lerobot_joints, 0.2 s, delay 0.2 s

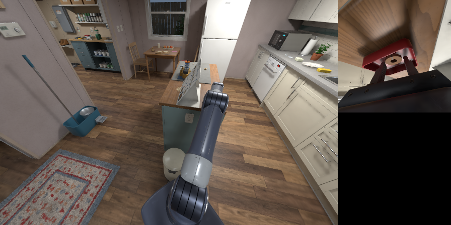R joints 55 64 36 0 44 1, 497 -634 930, 33 -47 -82, 83 56 1, 50. Torso joints 466. Base. Camera 12 108 1499, 63 -39 -67, -52 -85 0
{"j1.pos": 55.4, "j2.pos": 64.5, "j3.pos": 36.2, "j4.pos": -0.1, "j5.pos": 44.1, "j6.pos": 1.0, "grip.pos": 45, "t1.pos": 466.4, "forward.pos": 0.0, "left.pos": 0.0, "turn_left.pos": 0.0}

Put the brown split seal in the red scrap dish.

{"j1.pos": 55.4, "j2.pos": 64.3, "j3.pos": 36.2, "j4.pos": -0.1, "j5.pos": 44.3, "j6.pos": 1.0, "grip.pos": 50, "t1.pos": 466.5, "forward.pos": 0.0, "left.pos": -0.1, "turn_left.pos": 0.0}
